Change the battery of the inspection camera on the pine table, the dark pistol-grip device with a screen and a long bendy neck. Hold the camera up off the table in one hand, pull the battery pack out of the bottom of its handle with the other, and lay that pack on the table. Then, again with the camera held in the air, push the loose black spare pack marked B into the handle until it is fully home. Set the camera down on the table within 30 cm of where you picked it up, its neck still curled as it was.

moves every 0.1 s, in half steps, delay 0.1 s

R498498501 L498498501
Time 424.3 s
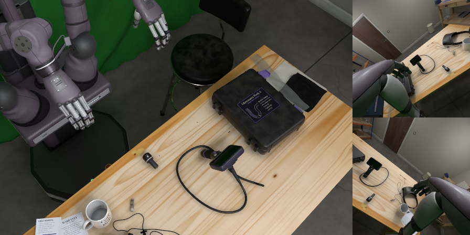C559 R423739401500600500568500427114t515476637i521609641m504609641r487610636l472611618e319721436 L473747482500600500432500573114t515524637i521391641m504391641r487390636l472389618e393725559

hold
Ri501500500r500488501l500497502
R498500501i502500500m501500500r501451491l498472508
Ri502500500m502500500r502429464l501433494
Rm502500500r504441438l505425460
Ri501500500r502472451l507455439
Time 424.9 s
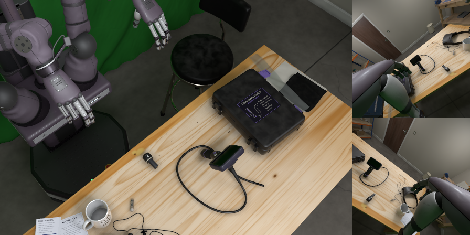C559 R423739401500600500568500427114t515475637i523609641m505609641r489546613l471558621e319721436 L473747482500600500432500573114t515524637i521391641m504391641r487390636l472389618e393725559

Rl504488456
Rr501499492l502502481
Rt500501500i500499500m500499500r500501494l501501494 Lt500499500i500501500m500501500r500501500l500501500
R503502503503496497500t500511502i500488500m500488500 L507504491499498503500t500489502i500512500m500512500r500512500l501510503
R511506507506492494500t500513502 L523510479496494508500t500488502l501511502
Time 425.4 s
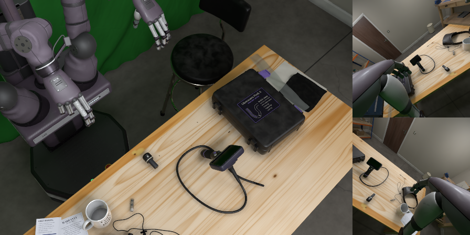C559 R423739402500600500569500427114t515477638i524606641m506606641r491532571l478531563e319721436 L473747481500600500432500573112t515521638i521394641m504394641r487393636l472393619e393725559

R525516510512484487500t500515502i500489500m500488500 L545522459493488515500t500483501i500511500m500512500r500512500l500515501
R538524517519478483500i500489500m500488500 L568534438489480523500t500486500i500512500m500512500r500512500l500512500
R545528520522474478500i500488500m500488500 L580546426488476527500t500488500i500512500m500512500r500512500l500512500
R550530523524472477500i500489500m500488500 L584554420489472529500t500488500i500512500m500512500r500512500l500512500
R550524521524472473500t500504498i500488500m500488500 L581560421491468529500t500493500i500512500m500512500r500512500l500510500
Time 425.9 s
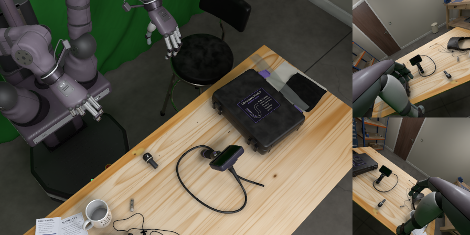C559 R430744405510599512578500437078t515494641i524587641m506587641r491533570l478531563e319721436 L484753470486599493424494565072t515500639i521413641m504413641r488413636l473412621e404723551

R550518521524474471500t500509499i500488500m500488500 L577564423495466527500t500497500i500505500m500505500r500505500l500505500
R548508517522478467500t500511500i500489500m500494500 L572568422498464524500t500499500i500505500m500505500r500505500l500502500
R550498516521484463500t500511500i500495500m500495500 L567572424499464522500
R551490512520488459500t500510500i500497500m500497500 L563576425502462518500t500498500
R550486510520490459500t500499500m500499500 L558576429504460518500t500497500i500503499
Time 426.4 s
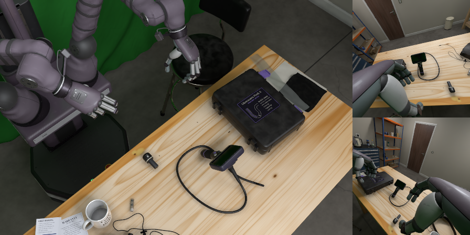C559 R445746411531589533587488452050t515508640i524572641m506573641r491533570l478531563e319721434 L502770451468593484411477541056t515494640i521423641m504423641r488423636l473420621e429724534

R549482506517494458500t500511499i499492498m500492498r500500498l500501498 L552576431505460515500t500487499i500508498m500504499
R549476500515498459500t500502500i500500499m500499500r500499500l500501500 L549576434506458513500t500496500i500503500m500502500
R546470492515504457500t500503500i500502500 L546576437507458508500t500503500i500497501m500499500
R546466486515506457500t500503500i500500501m500499500r501500500l500500501 L543576441508458506500
R543464479515510459500t499500500i500501501m500501500r500501500 L540574444510458503500
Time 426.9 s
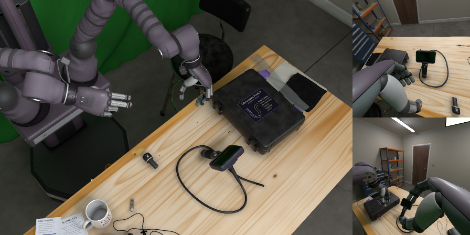C559 R456741411553573543582469451044t515512640i523571640m506571640r491532570l478532562e320721433 L512785437465591478406467513050t515490639i521425641m504424640r488423636l473420621e441729523

R540462475515514459500 L537572447511458501500
R536462469514518461500t500498500 L535568450512456498500
R532462464515522463500 L532564453511456494500
R529464456514526466500 L531560455509458490500
R528466452516528467500 L528558459509458489500
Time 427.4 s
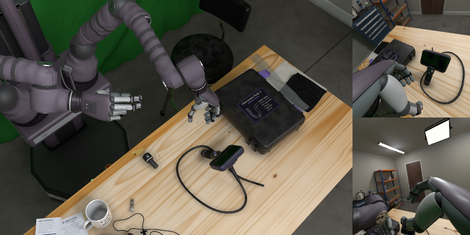C559 R466731404577549542563454438044t515513640i523571641m506571640r491533570l478532563e323722431 L521801426473593476408468480054t515493639i521424641m504423640r488423636l473420621e449736508

R524470454515530471500 L525550464508462487500
R518478456516528478500 L520542467507466485500
R515482459515528482500 L520534472507468483500
R511486454516530484500e510512469 L521532474504468482500
R510488450520532485500e513512470 L520532472504466480500
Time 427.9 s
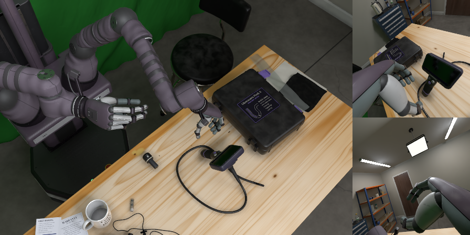C559 R472725393592529528539452421044t515512640i523571641m506571640r491533570l478532563e326723427 L528811418489597476414479453054t515493639i521424641m504423640r488423636l473420621e451742495

R509494448523534488500 L519532470504466475500
R508500451525534491500 L519528470503466473500
R506506456526534495500 L517522475502472476500
R505514460527532499500 L512514481500478481500
R503520467528530503500 L507506489500486487500
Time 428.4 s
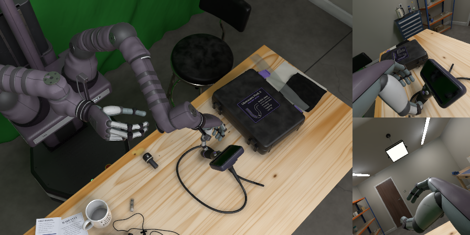C559 R475725380598519505512468406044t515512640i523571641m506571640r491533570l478532563e330725423 L534818411513597479426495432054t515493639i521424641m504423640r488423636l473420621e450749481

R503526473532528506500
R502530482535524509500
R503534490536522511500
R502532495532518512500
R502526499525512510500
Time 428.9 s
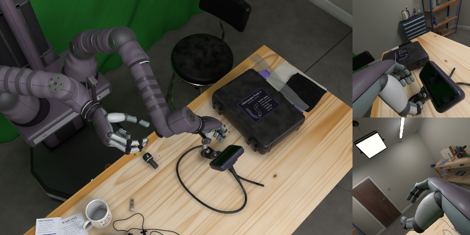C559 R476732375597525493496490401044t515512640i523571641m506571640r491533570l478532563e334726421 L535818411517596479428497430054t515493639i521424641m504423640r488423636l473420621e450750480

R500514500515506507500
hold
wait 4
R497496503
R495496504 L497498503
hold
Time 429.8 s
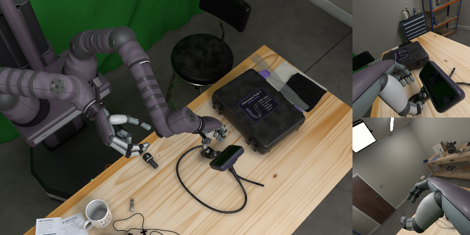C559 R476735374595530492492499400044t515512640i523571641m506571640r491533570l478532563e336727420 L535818411516596479428497430054t515493639i521424641m504423640r488423636l473420621e450750480

hold
hold
hold
L500508500501500502500
L504518499e513516495
L507536495
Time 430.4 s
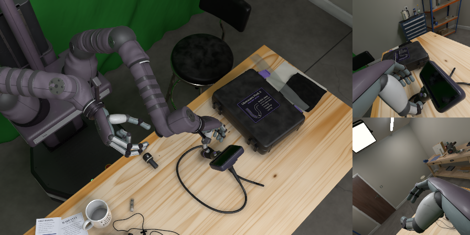C559 R476735375595530492492499400044t515512640i523571641m506571640r491533570l478532563e336726420 L535819411516596479428497430054t515493639i521424641m504423640r488423636l473420621e450750480

L512546492
L509550490
L509548490
L506542494
L506538494
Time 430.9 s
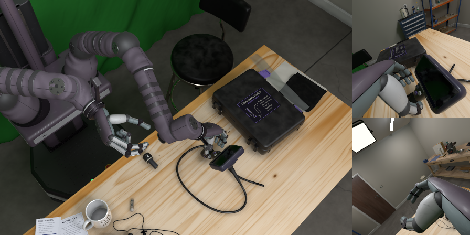C559 R476735375595530492492499400044t515512640i523571641m506571640r491533570l478532563e336726420 L537828409516597480428497430054t515493639i521424641m504423640r488423636l473420621e453755477

L504530494
L501522496
L499510498
L498502501
hold
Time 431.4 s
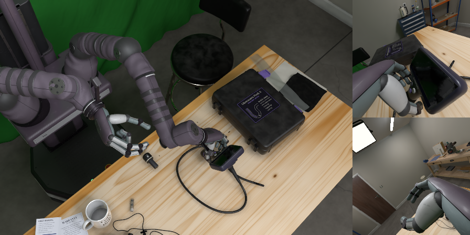C559 R476735375595530492492499400044t515512640i523571641m506571640r491533570l478532563e336726420 L538835407516597480428497430054t515493639i521424641m504423640r488423636l473420621e454758475

Lt500496500i500505500m500505500r500505500l500505500
hold
Li500505500m500505500r500505500l500505500
Lt500498500i500505500m500505500r500505500l500505500
Li500505500m500505500r500505500l500505500
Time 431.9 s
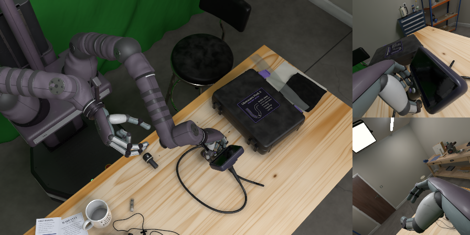C559 R476735375595530492492499400044t515512640i523571641m506571640r491533570l478532563e336726420 L538835407516597480428497430045t515489639i521429641m504429640r488428636l473426621e454758475

Lt500503500i500505500m500505500r500505500l500505500
Li500505500m500505500r500505500l500505500
Li500500499m500505500r500505500l500505500
Li500500499m500505500r500505500l500505500
Lt500495500i500504499m500501499r500504500l500505500
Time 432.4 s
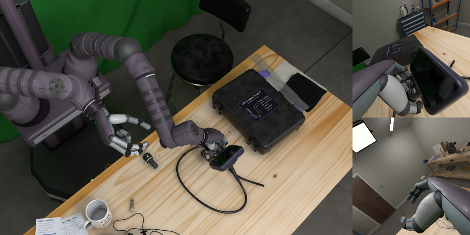C559 R476735375595530492492499400044t515512640i523571641m506571640r491533570l478532563e336726420 L538835408516597480429497430042t515491639i521433641m504436641r488437636l473434621e454758475

Lt501479497i499513497m500505497r500503500
Lt502461491i499522493m500510496
Lt504454484i498527489m500513495
Li498527488
Lt505453482i498533487m501518494r500506500l500505500
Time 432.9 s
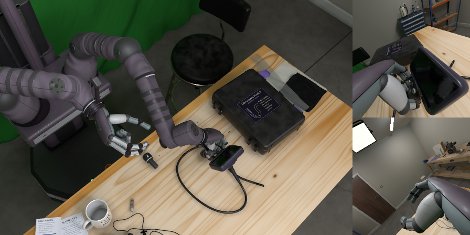C559 R476735375595530492492499400044t515512640i523571641m506571640r491533570l478532563e336726420 L538835407516597480428497430030t515481639i520436640m504437640r488440636l473438621e454758475

Lt505454481m501519493
Lr501508497
Lt505452481i499532486r501509496
hold
hold
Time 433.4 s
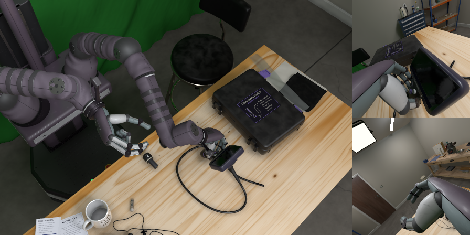C559 R476735375595530492492499400044t515512640i523571641m506571640r491533570l478532563e336726420 L538835408516597480428497430029t517483640i525438641m504440640r487442636l473443621e454758475

R498498501 L497488499t502450479m500515493r501504499
L497474499
L496452501
L494432506497500499500
L484418514493498505500
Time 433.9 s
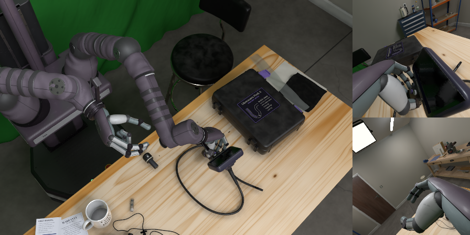C559 R476735374595530492492499400044t515512640i523571641m506571640r491533570l478532563e336726420 L538831407515597480428497430029t516484640i529440641m504440640r488444636l473443621e454758475

L471412525487494511500
L456408538481490517500
L444406551476486523500
L434406559474486528500t506448479i490530485m500515494
L428408561473486531500e481438591
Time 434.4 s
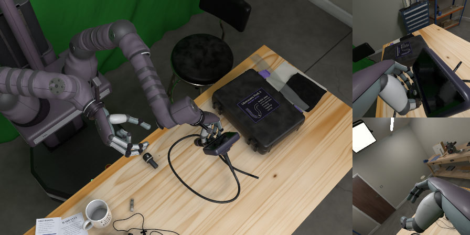C559 R476735375595530492492499400044t515512640i523571641m506571640r491533570l478532563e336726420 L529812414507595470434481427029t516484640i528440641m504440640r488444636l473443621e450746484

L424412560473488531500e479444592
L421416559473490533500e476450591
L418418558473492533500
L418422556474494534500
L418426552474496534500t503450479i495533483m501515493
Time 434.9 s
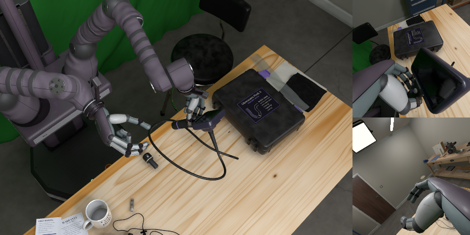C559 R476735375595530492492499400044t515512640i523571641m506571640r491533570l478532563e336726420 L512794425488586451449452429029t519483640i523438642m503441640r488447635l473443621e444733505

L421430546472498535500
L427432540471500533500
L436434535469500534500
L446438527469502532500t501451479
L455440522468504530500
